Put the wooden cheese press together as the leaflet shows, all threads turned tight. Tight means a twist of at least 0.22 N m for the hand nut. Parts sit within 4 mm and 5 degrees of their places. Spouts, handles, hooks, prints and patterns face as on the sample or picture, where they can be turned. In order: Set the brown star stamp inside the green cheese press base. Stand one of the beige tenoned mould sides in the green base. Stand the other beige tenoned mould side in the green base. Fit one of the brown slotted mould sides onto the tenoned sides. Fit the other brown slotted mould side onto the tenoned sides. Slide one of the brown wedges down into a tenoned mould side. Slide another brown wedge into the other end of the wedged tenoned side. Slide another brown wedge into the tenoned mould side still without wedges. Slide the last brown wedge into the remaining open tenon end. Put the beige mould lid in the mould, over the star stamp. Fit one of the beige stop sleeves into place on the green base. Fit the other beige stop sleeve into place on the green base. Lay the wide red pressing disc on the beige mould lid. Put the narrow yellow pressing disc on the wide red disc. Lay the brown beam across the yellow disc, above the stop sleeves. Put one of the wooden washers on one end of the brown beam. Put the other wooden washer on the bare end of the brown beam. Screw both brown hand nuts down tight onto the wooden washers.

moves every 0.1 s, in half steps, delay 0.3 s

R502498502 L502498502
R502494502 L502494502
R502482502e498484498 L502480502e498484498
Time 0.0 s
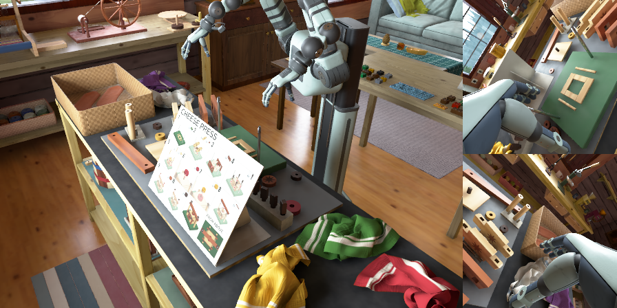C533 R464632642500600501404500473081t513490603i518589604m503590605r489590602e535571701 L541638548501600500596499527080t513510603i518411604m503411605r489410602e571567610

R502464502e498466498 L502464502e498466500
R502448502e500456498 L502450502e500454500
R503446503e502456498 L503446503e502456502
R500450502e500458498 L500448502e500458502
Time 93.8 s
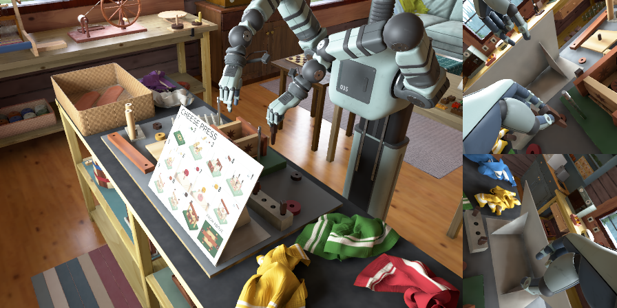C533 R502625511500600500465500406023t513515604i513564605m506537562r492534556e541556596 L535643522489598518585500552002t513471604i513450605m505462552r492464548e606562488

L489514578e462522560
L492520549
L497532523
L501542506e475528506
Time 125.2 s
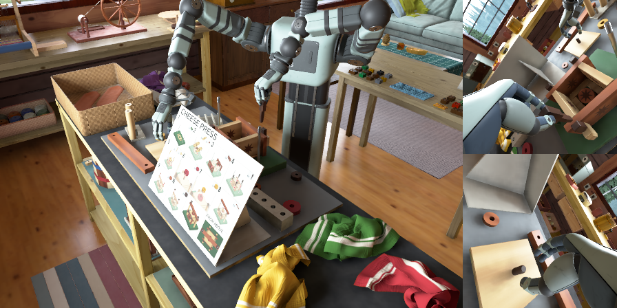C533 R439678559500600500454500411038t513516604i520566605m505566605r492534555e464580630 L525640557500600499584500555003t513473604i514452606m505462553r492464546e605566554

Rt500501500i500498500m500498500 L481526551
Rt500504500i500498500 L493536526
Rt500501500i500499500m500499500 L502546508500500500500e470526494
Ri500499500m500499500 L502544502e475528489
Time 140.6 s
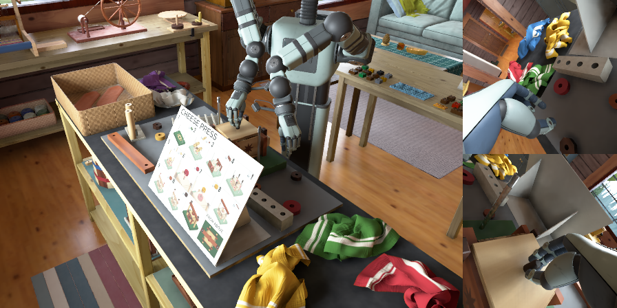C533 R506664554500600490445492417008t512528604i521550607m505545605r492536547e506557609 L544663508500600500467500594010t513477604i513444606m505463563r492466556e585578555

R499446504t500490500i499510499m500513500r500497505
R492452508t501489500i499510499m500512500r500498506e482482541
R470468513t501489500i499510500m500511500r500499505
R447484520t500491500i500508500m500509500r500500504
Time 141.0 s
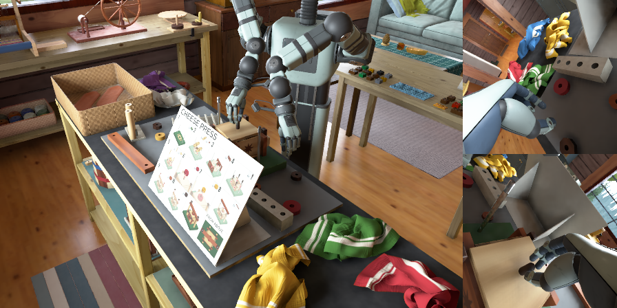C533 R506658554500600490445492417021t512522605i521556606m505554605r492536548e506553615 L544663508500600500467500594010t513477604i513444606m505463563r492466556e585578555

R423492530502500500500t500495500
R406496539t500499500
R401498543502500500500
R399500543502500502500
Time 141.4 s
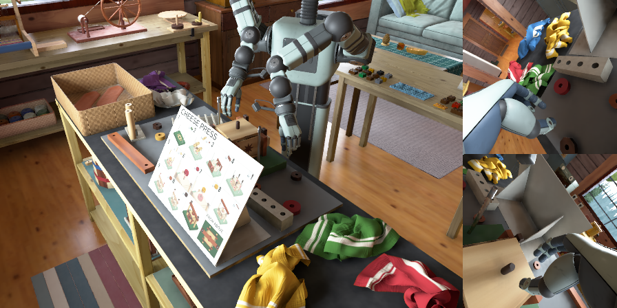C533 R500652556500600490445492417043t513511605i520566605m505566605r492534554e500551622 L544663508500600500467500594010t513477604i513444606m505463563r492466556e585578555

R400500541504500501500
R401502543
R401502543504500501500
R403502542e457538565
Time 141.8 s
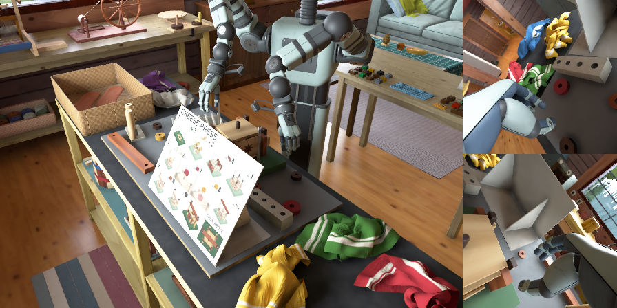C533 R480652564500600492445493417046t513510605i520568605m505569605r492534555e484555637 L543663508500600500467500594010t513477604i513444606m505463563r492466556e585578555

R403500542502500502500e464536559
R403500542504500501500e472534549
R403500542e480528537
R403502542504500501500e488516521
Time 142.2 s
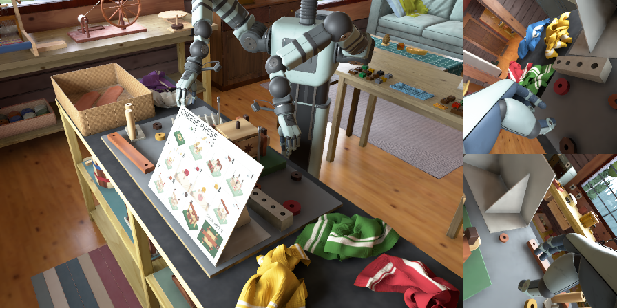C533 R456653574500600494445495416046t513510605i520568605m505569605r492534555e471564656 L543663508500600500467500594010t513477604i513444606m505463563r492466556e585578555

R405500542e495506505 L502498502
R405502542502502502500e499500488
R403504542502502502500e500498471
R402506540504500501500e493502461
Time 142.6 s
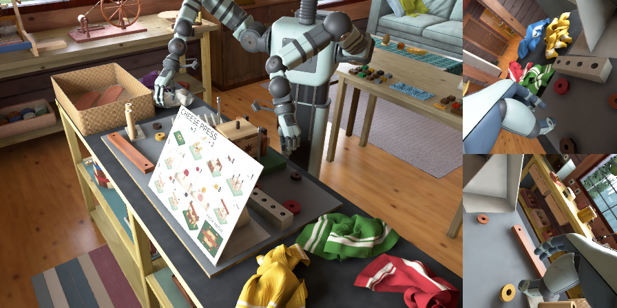C533 R435653583500600497446498416046t513510605i520568605m505569605r492534555e469568662 L543662508500600500467500594010t513477604i513444606m505463563r492466556e585578555

R403508536e480520467
R407514535
R425516529500500500500
R442514523
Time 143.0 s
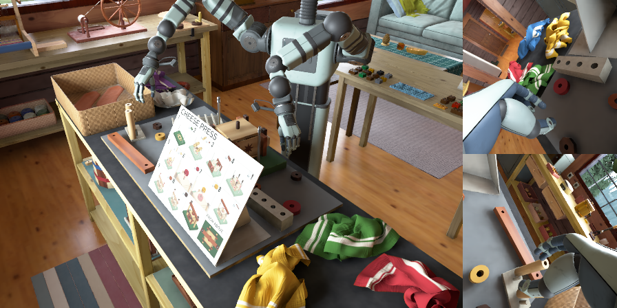C533 R417654590500600499445499416046t513510605i520568605m505569605r492534555e468567658 L543662508500600500467500594010t513477604i513444606m505463563r492466556e585578555

R470506511
hold
hold
hold
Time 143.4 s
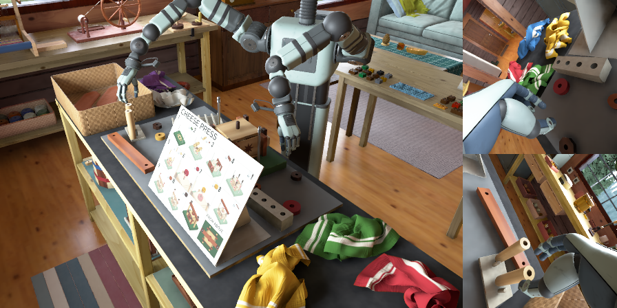C533 R399658596501600500446500416046t513510605i520568605m505569605r492534555e462576655 L543662508500600500467500594010t513477604i513444606m505463563r492466556e585578555

hold
hold
R499514504t500504500i500496500m500497500
R497532505502500502500t500506500i500495500m500495500
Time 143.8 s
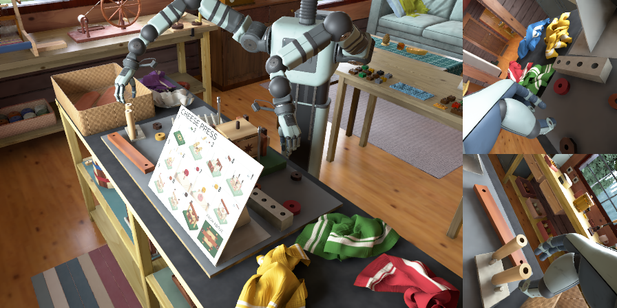C533 R399658596500600500446500416046t513510605i520568605m505569605r492534555e462576655 L543662508500600500467500594010t513477604i513444606m505463563r492466556e585578555

R499542504i500495500
R502540502500500500500t500505500i500495500m501495500
R502524502t500504500i500495500m501495500
Rt500504500i500495500m500495500
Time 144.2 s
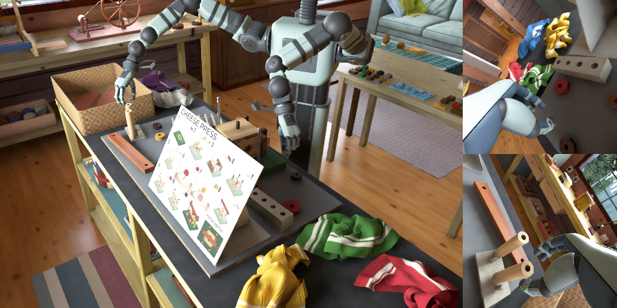C533 R398661597500600500445500416041t513513605i520566605m505567605r492534555e461577654 L543662508500600500467500594010t513477604i513444606m505463563r492466556e585578555

R504498501t500504500i500495500m500495500
Rt500504500i500495500m500495500
Rt500504500i500495500m500495500
Rt500505500i500495500m500495500
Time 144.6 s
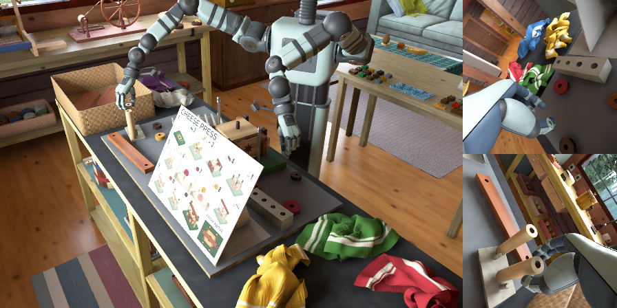C533 R398667597500600500446500416030t513518605i520560605m506561605r492534555e460581654 L543663508500600500467500594010t513477604i513444606m505463563r492466556e585578555

Rt499500500i500499500m500495500
Rm500495500
Rt500507498i499495499m500498499
Rt501515496i499493498m500497498r500500498
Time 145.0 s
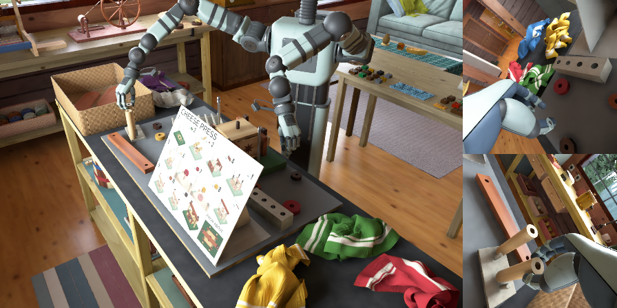C533 R398667597500600500445500416021t513521605i521555606m505554605r492534555e460581653 L543662508500600500467500594010t513477604i513444606m505463563r492466556e585578555

Rt501513497i499494498m500498498
Rt502512497i499494498m500496498r500500497
R502492502t503512497i499493498
R502472502r500500498
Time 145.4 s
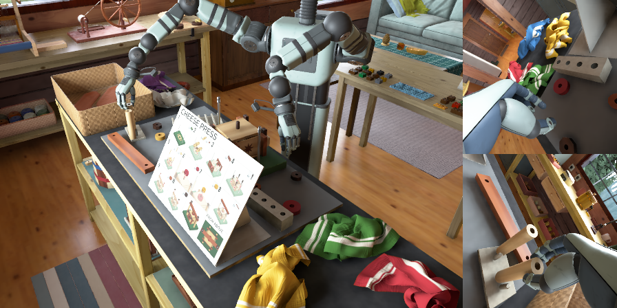C533 R398667597500600500445500416018t512523604i520554606m506553605r492534554e460581653 L543662508500600500467500594010t513477604i513444606m505463563r492466556e585578555

R504448501r500500498
R507434503i498492498r500500498
R509430504
R519428510500498500500r500500498
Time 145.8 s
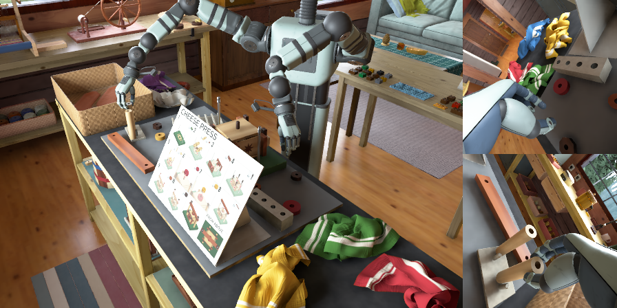C533 R398665597500600500445500416018t512523604i521554605m506553605r492534552e460580654 L543663508500600500467500594010t513477604i513444606m505463563r492466556e585578555

R534426517500496500500
R556428512500486500500e544446515
R574436502500476500500r500501498e551442497
R588446491500466500500e553442482
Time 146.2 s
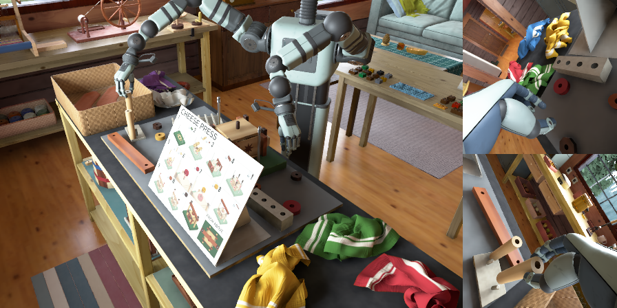C533 R399652598500600500446500416018t513523604i520554606m506553605r492534550e465572656 L543662508500600500467500594010t513477604i513444606m505463563r492466556e585578555

R597456485500460500500t502513496e554448474
R601462484502454500500t502512497r500501499e552456468
R603466483502450500500t502513496i499491497m499495498e549464462
R604468481500448500500t502515496i499490497r500501500e546470457
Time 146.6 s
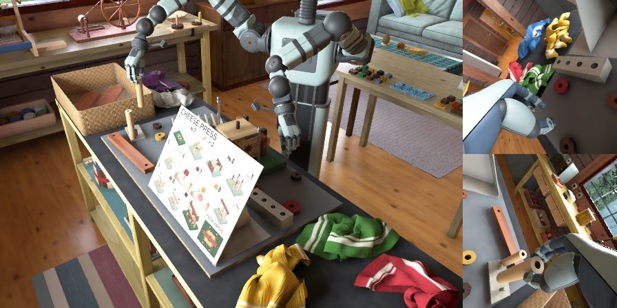C533 R415637598499600500463500407018t513523604i520554606m506553605r492535547e479557656 L543662508500600500467500594010t513477604i513444606m505463563r492466556e585578555

R604472481500448498500t502517495i498489496m499494497e543476452
R606472479500446498500m500494498e542482448
R606474479500446500500e541488444
R606474479500448500500m500495498e542490441
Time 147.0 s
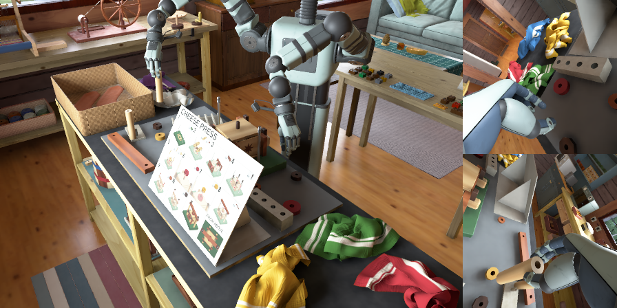C533 R436631594499600500497500400017t513523604i521554606m505552605r492536547e490549647 L543662508500600500467500594010t513477604i513444606m505463563r492466556e585578555

R606474479500448500500e544494441
R606476480500452498500e546494457
R606476480500458498500
R602476481500466498500
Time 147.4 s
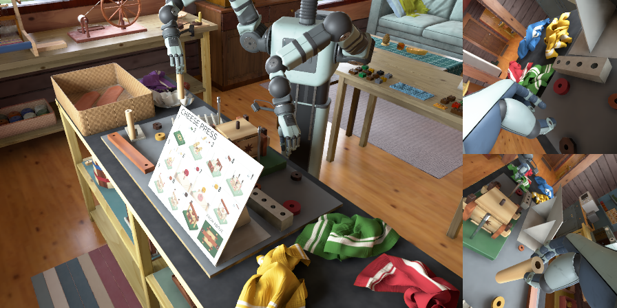C533 R458625589499600500535501406017t512523604i520554605m505552605r492536547e500546636 L543662508500600500467500594010t513477604i513444606m505463563r492466556e585578555

R597478483500474500500t503514496i499491497m500496498
R579482487500484500500t502511497i499492498m500498499
R557486489
R530492495
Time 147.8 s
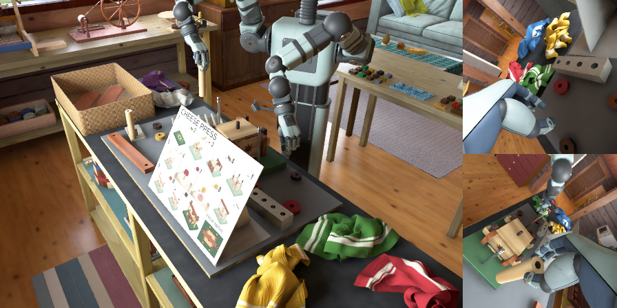C533 R479621584500600500560500420017t512523604i520554605m505552604r492536547e511544633 L543662508500600500467500594010t513477604i513444606m505463563r492466556e585578555

Rm500497499
hold
R500500502
R502500502
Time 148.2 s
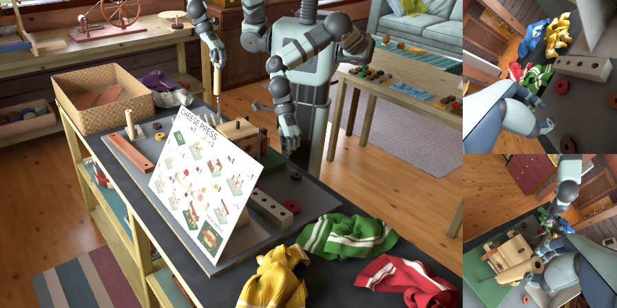C533 R489618582499600500563500423018t513523604i520555606m505553604r492536547e517543633 L544662508500600500467500594010t513477604i513444606m505463563r492466556e585578555

R503506497501500496500
R501514494502500491500
R499516494503500493500
R500514498
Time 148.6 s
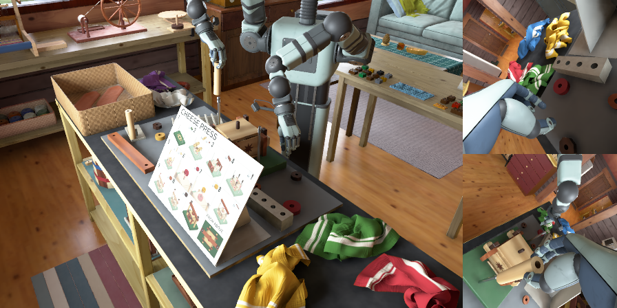C533 R488619582500600500563500423018t513523604i520555606m505553605r492536547e516543632 L543662508500600500467500594010t513477604i513444606m505463563r492466556e585578555

R502512502
R505510503500500500500
hold
hold
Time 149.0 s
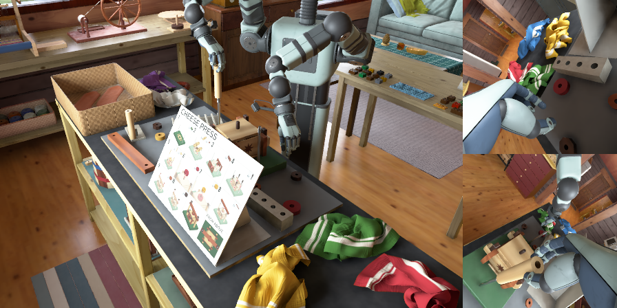C533 R488622581504600501563499423018t513523604i520555606m505553605r492536547e513544631 L543663508500600500467500594010t513477604i513444606m505463563r492466556e585578555

R502500500
hold
R502500502
R502510502
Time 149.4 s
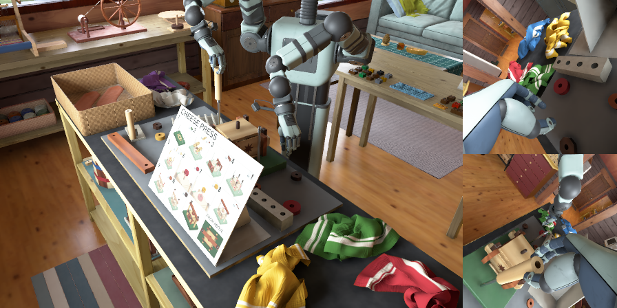C533 R488623581504600501563499423018t513523604i520555606m505553605r492536547e513544630 L543662508500600500467500594010t513477604i513444606m505463563r492466556e585578555

R502522502
R502528502
R502524502
R504514501
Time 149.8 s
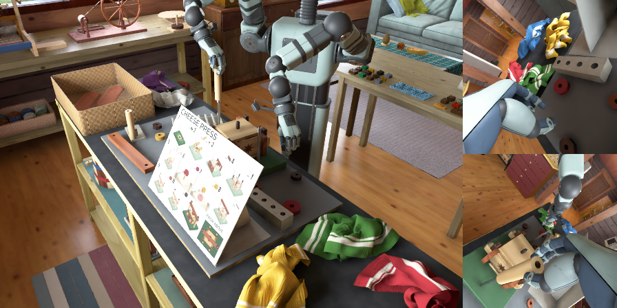C533 R488624581504600501563499423018t513523604i520555606m505553605r492536547e512545629 L543662508500600500467500594010t513477604i513444606m505463563r492466556e585578555

hold
hold
R503498503
R502502502
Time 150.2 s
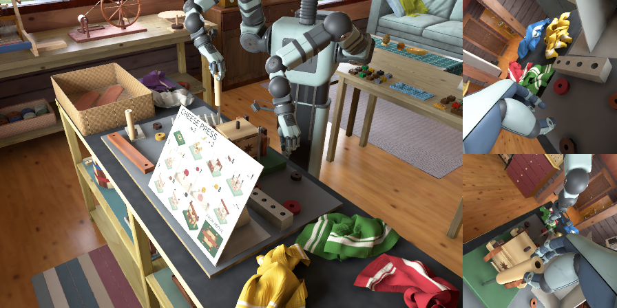C533 R488629581504600501563499423018t513523604i520555606m505553605r492536547e511546627 L543663508500600500467500594010t513477604i513444606m505463563r492466556e585578555

R502526502
R502552502
R502568502t501511497i498490497
R502572500
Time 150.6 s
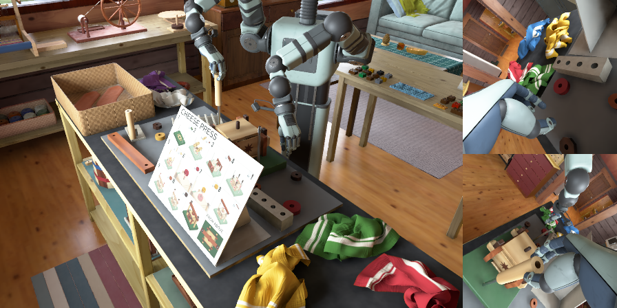C533 R488630581504600501563499423018t513523604i520555606m505553605r492536547e511546627 L543662508500600500467500594010t513477604i513444606m505463563r492466556e585578555

R502572502
R502574502
R502572502e465540454
R502568502e468542456
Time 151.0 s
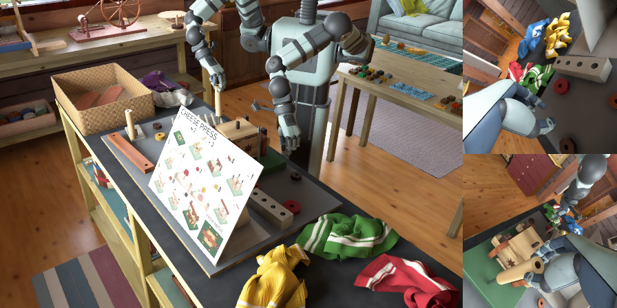C533 R488644581504600502563499423018t512523604i520554606m505553605r492536547e506552618 L543663508500600500467500594010t513477604i513444606m505463563r492466556e585578555

R502556502
R502540500
R504520499
Rm500498500
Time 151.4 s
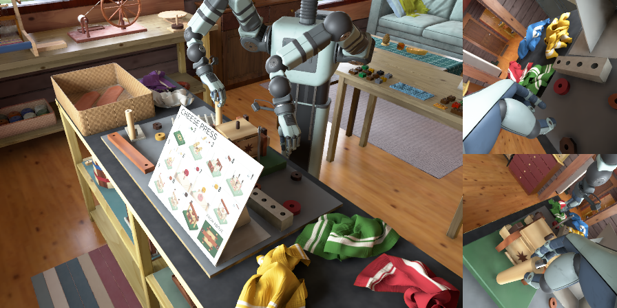C533 R488659581504600502563499423018t512523604i520554606m505553605r492536547e499559610 L543662508500600500467500594010t513477604i513444606m505463563r492466556e585578555

Rt502513497i499490497
Rt502515496m500497500
Rt502517495i499489496m500496499
Lt500504501i500495501m500500503
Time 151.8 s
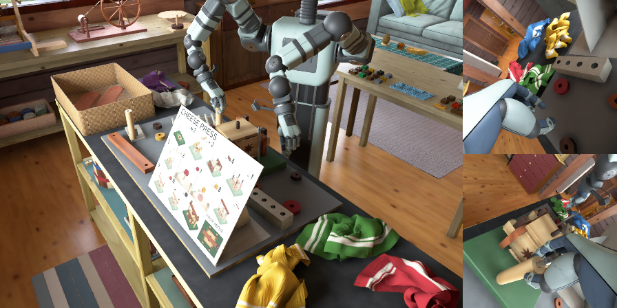C533 R488663581504600501563498423017t512523604i520554605m505552604r492536547e498561609 L543662508500600500467500594010t513477604i513444606m505463563r492466556e585578555

Ri498489496 Lt499514502i500484502m499498517
Rt503517495 Lt500525501i502474500m498479535
Lt500529498i505475498m497459538
Lt500522497i505481496m501451525
